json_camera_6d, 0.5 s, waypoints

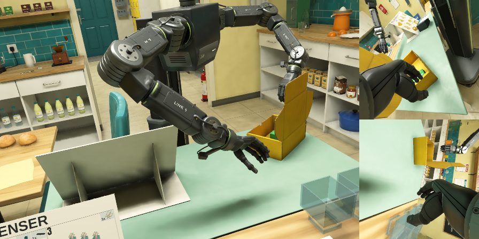R 235 135 887, 67 74 -12, 52 -34 78, 55, tips 13 6 105, 18 73 106, 3 73 105, -11 73 102, -23 75 92. L 480 -97 1353, 12 91 40, 73 -35 59, 28, tips 13 -19 104, 17 -59 105, 4 -60 105, -10 -60 102, -23 -62 91. Base. Camera 636, -11 -92 -39
{"right": {"position": [0.235, 0.135, 0.887], "rotation": [-0.535, 0.586, 0.608, 0.520, -0.339, 0.784], "gripper": 0.055, "thumb": [0.013, 0.006, 0.105], "index": [0.018, 0.073, 0.106], "middle": [0.003, 0.073, 0.105], "ring": [-0.011, 0.073, 0.102], "little": [-0.023, 0.075, 0.092]}, "left": {"position": [0.480, -0.097, 1.353], "rotation": [-0.676, -0.220, 0.703, 0.728, -0.353, 0.588], "gripper": 0.028, "thumb": [0.013, -0.019, 0.104], "index": [0.017, -0.059, 0.105], "middle": [0.004, -0.060, 0.105], "ring": [-0.010, -0.060, 0.102], "little": [-0.023, -0.062, 0.091]}, "base": [0.000, 0.000, 0.000]}

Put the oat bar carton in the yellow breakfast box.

{"right": {"position": [0.042, 0.224, 0.860], "rotation": [-0.607, 0.753, -0.256, -0.326, 0.058, 0.944], "gripper": 0.055, "thumb": [0.013, 0.006, 0.105], "index": [0.018, 0.073, 0.106], "middle": [0.003, 0.074, 0.105], "ring": [-0.011, 0.073, 0.102], "little": [-0.023, 0.075, 0.092]}, "left": {"position": [0.480, -0.098, 1.354], "rotation": [-0.676, -0.220, 0.704, 0.727, -0.354, 0.588], "gripper": 0.029, "thumb": [0.013, -0.018, 0.104], "index": [0.017, -0.059, 0.105], "middle": [0.003, -0.059, 0.105], "ring": [-0.011, -0.059, 0.102], "little": [-0.024, -0.061, 0.092]}, "base": [0.000, -0.001, 0.001]}
